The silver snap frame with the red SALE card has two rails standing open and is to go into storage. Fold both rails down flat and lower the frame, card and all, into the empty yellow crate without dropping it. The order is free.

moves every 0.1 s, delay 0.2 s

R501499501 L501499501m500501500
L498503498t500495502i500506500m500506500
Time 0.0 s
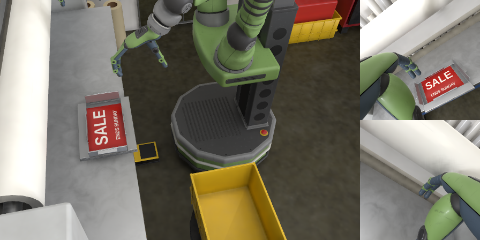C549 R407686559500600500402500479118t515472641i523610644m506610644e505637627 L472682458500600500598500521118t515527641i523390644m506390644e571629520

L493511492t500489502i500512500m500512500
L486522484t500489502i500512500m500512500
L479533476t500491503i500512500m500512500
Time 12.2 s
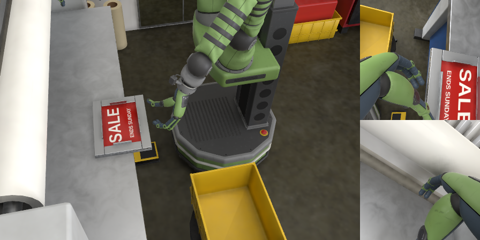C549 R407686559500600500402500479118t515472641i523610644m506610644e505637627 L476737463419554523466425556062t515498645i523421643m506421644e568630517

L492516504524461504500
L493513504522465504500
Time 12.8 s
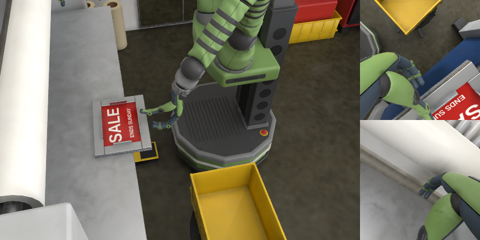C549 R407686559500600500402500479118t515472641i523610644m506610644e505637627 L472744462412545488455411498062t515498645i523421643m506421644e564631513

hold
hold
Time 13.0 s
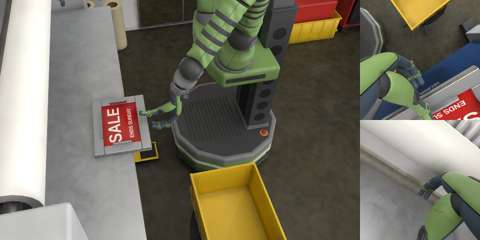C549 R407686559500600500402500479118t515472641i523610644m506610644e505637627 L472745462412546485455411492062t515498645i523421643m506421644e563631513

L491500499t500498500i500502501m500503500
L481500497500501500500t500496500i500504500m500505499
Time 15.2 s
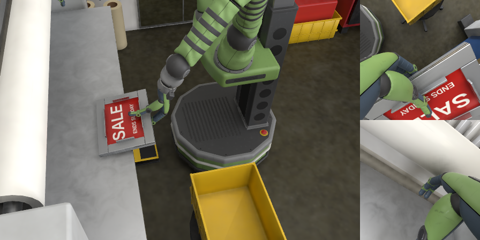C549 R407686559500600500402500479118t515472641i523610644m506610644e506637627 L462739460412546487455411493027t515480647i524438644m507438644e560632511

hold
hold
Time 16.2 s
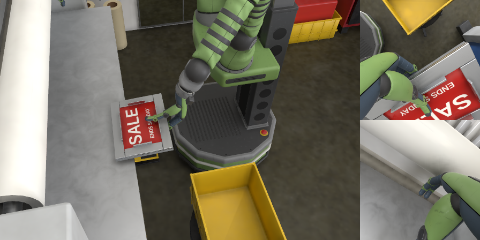C549 R407686559500600500402500479118t515472641i523610644m506610644e506637627 L481739452411544486456410494026t515480647i524439644m506438644e568630516

L568503472499500502500
L567510473
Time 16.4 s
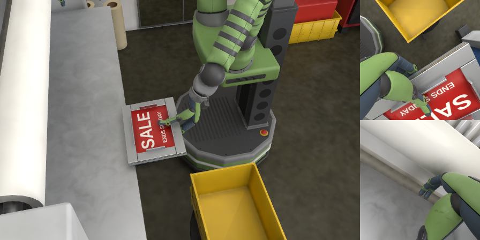C549 R407686559500600500402500479118t515472641i523610644m506610644e505637627 L492739447411544486457410494026t515480647i524439644m506438644e570630517

L565519474
L562527475
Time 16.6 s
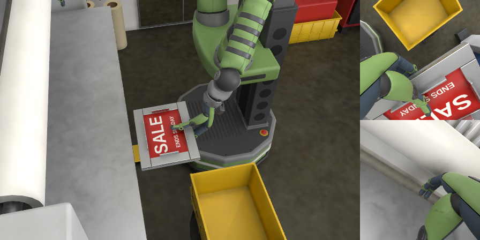C549 R407686559500600500402500479118t515472641i523610644m506610644e505637627 L503740442411543486457410494026t515480647i524439644m506439644e571630517

L560533476
L558535477499500500500
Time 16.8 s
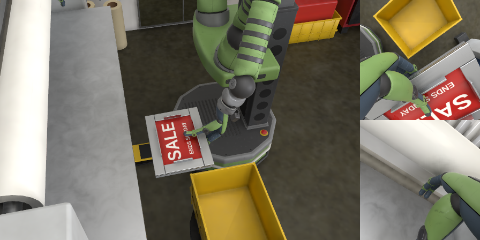C549 R407686559500600500402500479118t515472641i523610644m506610644e505637627 L514744438411543486457410494026t515480647i524439644m506439644e570631513

L558537477
L558537477
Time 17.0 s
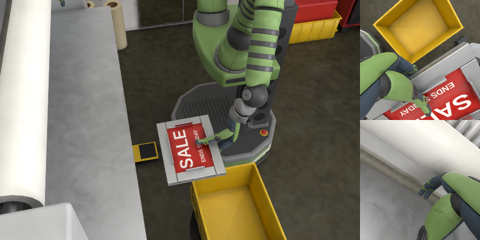C549 R407686559500600500402500479118t515472641i523610644m506610644e505637627 L523751433411543486457410494026t515480647i524439644m506439644e567634508

L558539477500500499500
L556541478e494534452
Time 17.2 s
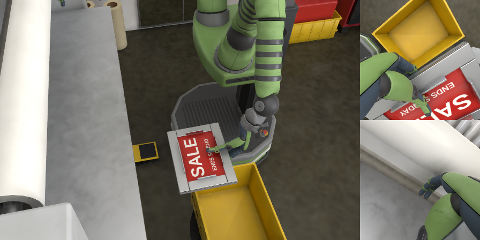C549 R407686559500600500402500479118t515472641i523610644m506610644e505637627 L533757429411543486457410494026t515480647i524439644m506439644e564637501

L551546480500500499500e498538451
L545551483500500499500e501542452
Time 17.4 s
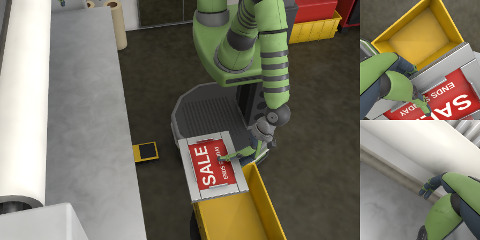C549 R407686559500600500402500479118t515472641i523610644m506610644e505637627 L542764425412544486456410494026t515480647i524439644m506439644e562643493

L536557487500500498500e501546453
L527563491500500497500e501548456
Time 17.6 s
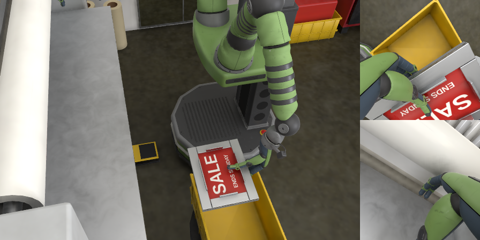C549 R407686559500600500402500479118t515472641i523610644m506610644e505637627 L550773422412545486455411494026t515480647i524439644m506439644e563649485

L517567494500500496500e500549459
L510569497500499496500t500490500m500509497
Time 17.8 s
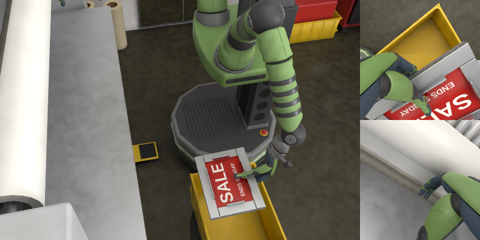C549 R407686559500600500402500479118t515472641i523610644m506610644e505637627 L555783420413547487454412494026t515480647i524439644m506439644e563657477

L504570499500499496500
L502570501501499496500
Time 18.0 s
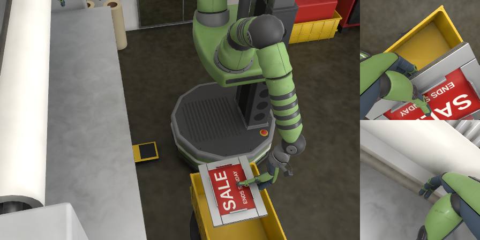C549 R407686559500600500402500479118t515472641i523610644m506610644e505637627 L557795419414549487451413494026t515480647i524439644m506439644e562665471

L501569502501500495500
L500568502501500495500
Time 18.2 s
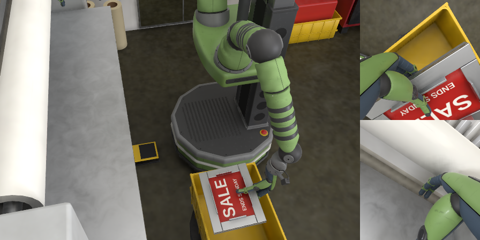C549 R407686559500600500402500479118t515472641i523610644m506610644e505637627 L557807419415551487449414493026t514480647i524439644m506438645e562674465

L499566501500500496500
L499564501500499496500
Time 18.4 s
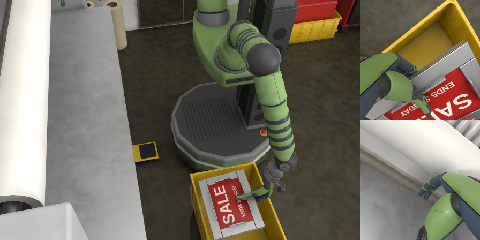C549 R407686559500600500402500479118t515472641i523610644m506610644e505637627 L557819419417554488446416492026t514480647i524439644m506439645e562682461

L499563501500499496500
L499561501501499496500
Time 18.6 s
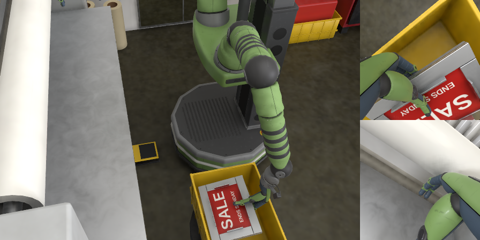C549 R407686559500600500402500479118t515472641i523610644m506610644e505637627 L557830419418556488444417492026t514480647i524439644m506439645e562691458

L499557501501500497500
L500550501500500497500
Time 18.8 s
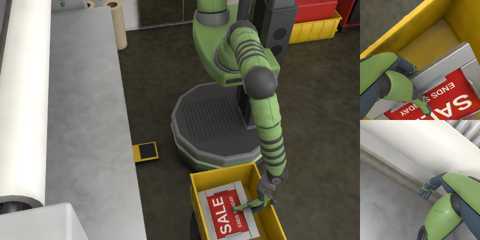C549 R407686559500600500402500479118t515472641i523610644m506610644e505637627 L557841419420559488442419492026t514480647i524439644m506439645e561700455

L500538501500500497500
L500527501500499496500
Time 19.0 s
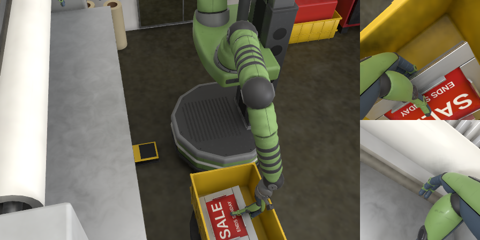C549 R407686559500600500402500479118t515472641i523610644m506610644e505637627 L557851419421560488440420491026t514480647i524439644m506439645e561708454

L499518500
L500513500500500497500
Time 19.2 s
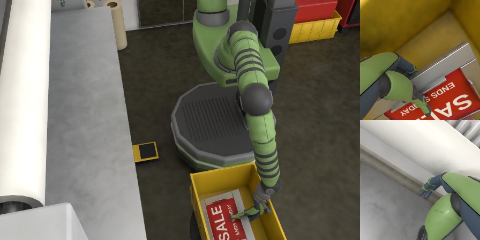C549 R407686559500600500402500479118t515472641i523610644m506610644e505637627 L557856419422562488439422491026t514480647i524439644m506439645e560713453

L501508501
L501503501500500499500
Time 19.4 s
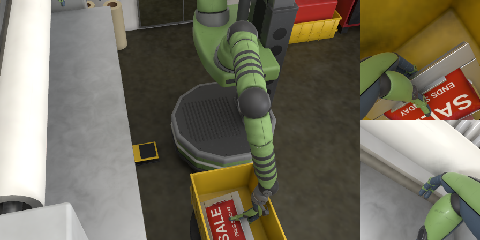C549 R407686559500600500402500479118t515472641i523610644m506610644e505637627 L557859419424564488437423490026t514480647i524439644m506439645e559716453

hold
hold
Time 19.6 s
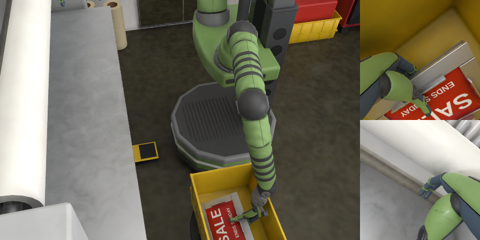C549 R407686559500600500402500479118t515472641i523610644m506610644e505637627 L557861419425565489436424490026t514480647i524439644m506439645e559717453

hold
hold
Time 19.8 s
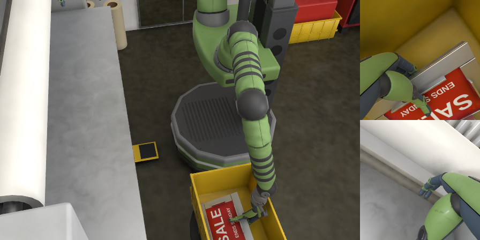C549 R407686559500600500402500479118t515472641i523610644m506610644e505637627 L557861419425565488436424490026t514480647i524439644m506439645e558717453

hold
hold
L500497500
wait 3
L500498501500500500500t501492500i498510496m500506498
Lt500497500i499504499m500502499
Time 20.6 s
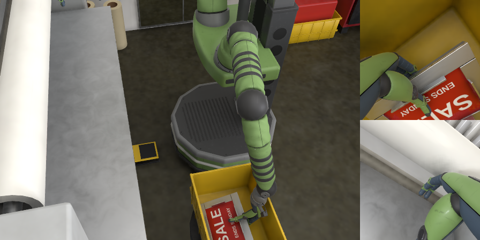C549 R407686559500600500402500479118t515472641i523610644m506610644e505637627 L556861419425565489436424490026t514480647i524439644m506439645e558717453

L500497501t500501500i500499500m500499500
L501495501t500502500m500499500
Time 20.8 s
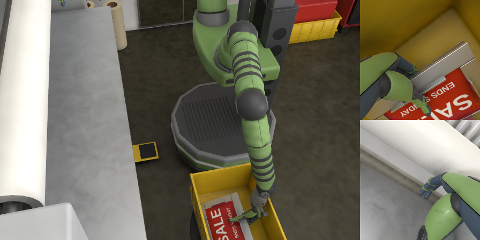C549 R407686559500600500402500479118t515472641i523610644m506610644e505637627 L556861419425565489435424490027t515480647i523438644m506438645e558717453

L501494501t500503500i500499499m500499499
L501493500t500503500i500499499m500499499
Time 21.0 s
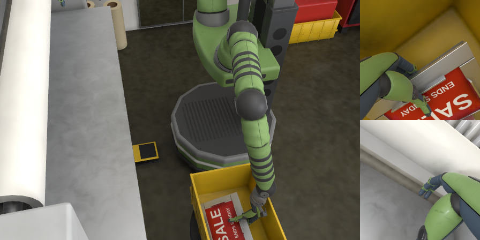C549 R407686559500600500402500479118t515472641i523610644m506610644e505637627 L556861419425565489436424490030t514481647i524436645m506436645e558716453

L501493500t500506500i500495499m500494499
L501493500t500512499i499489499m500489498
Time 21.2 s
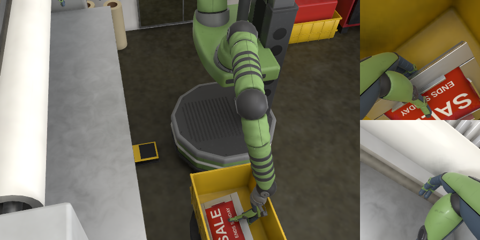C549 R407686559500600500402500479118t515472641i523610644m506610644e505637627 L556860419425565489436424490034t514483647i524434645m506434645e558716453

Lt500517497i499483498m499483497
L501496502500500499500t501519497i498479498m499480497
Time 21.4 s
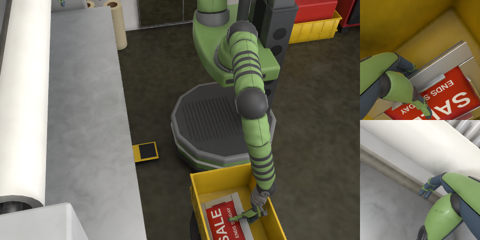C549 R407686559500600500402500479118t515472641i523610644m506610644e505637627 L556859419425565489436424490045t514488647i524428644m506428645e558715453

L503499502501500493500t501519497i498477497m499479497
L504501503502500487500t500516499i498476497m500482499
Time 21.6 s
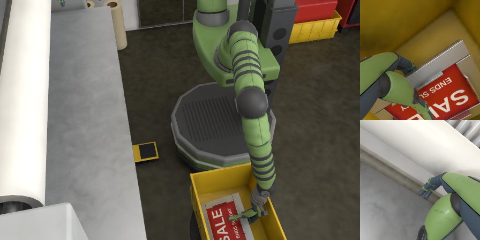C549 R407686559500600500402500479118t515472641i523610644m506610644e505637627 L556859419425565489436424490069t515500645i523415643m506416643e558715453

L505503503503500481500t500516499i499477497m500487501
L506502503503500479500t500517497i500478497m501490501
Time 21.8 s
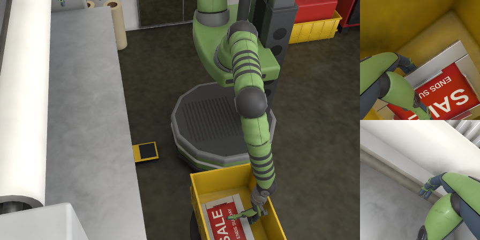C549 R407686559500600500402500479118t515472641i523610644m506610644e505637627 L557859419429569489432428489095t515510644i522398641m505403642e554714453

L506493502502500482500t500514496i500484498m501490501
L505480501501500486500i501501503m501491501
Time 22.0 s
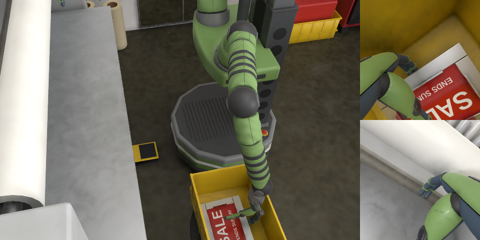C549 R407686559500600500402500479118t515472641i523610644m506610644e505637627 L558861420437577491424436488115t515519644i521383640m506395643e546715454

L502462501t500503499i501511505m500494501
L499448501i501513505m500499501
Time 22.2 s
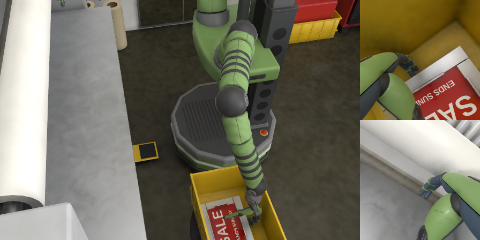C549 R407686559500600500402500479118t515472641i523610644m506610644e505637627 L560859420444582491419443487118t515527641i522377639m506387643e539714456

L496437500i501507502m500503500
L493431499m500504500
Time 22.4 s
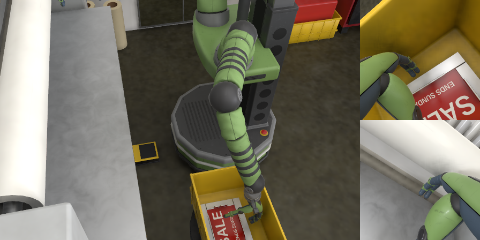C549 R407686559500600500402500479118t515472641i523610644m506610644e506637627 L560851420446584491417446487118t515528641i522387643m506385644e535707457

L492428499
L491427499501501500500
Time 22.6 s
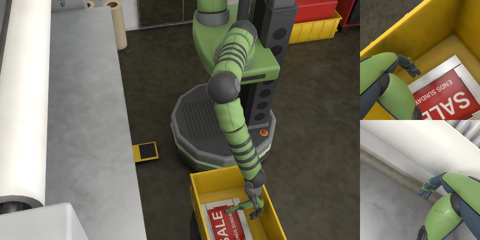C549 R407686559500600500402500479118t515472641i523610644m506610644e506637627 L559841419447584491417446487118t515528641i523389644m506388644e533698460

L492429500
L492433499e484456527
